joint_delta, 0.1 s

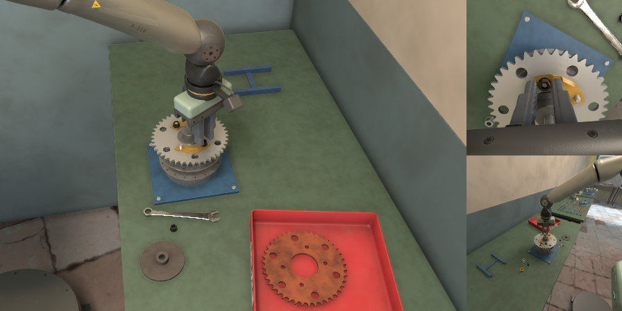R joints 18 37 24 91 -18 55 69, 601 -15 132, 1 0 -100, -84 -54 0, 17. Torso joints 536. Camera 487 -669 777, 18 66 -73, 97 -22 4

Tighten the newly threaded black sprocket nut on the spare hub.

R538515556497459514259500
